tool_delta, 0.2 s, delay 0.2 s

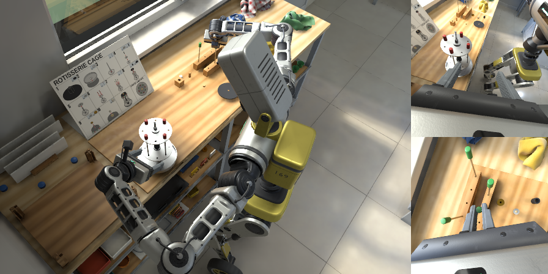R 128 1105 1361, 9 86 50, 98 -1 -17, 13. L -122 964 591, 43 57 69, 85 0 -53, 80. Base. Camera 1276, 5 81 58, 100 -7 0

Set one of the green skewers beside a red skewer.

R512499478500500500488 L500500500 B500500500
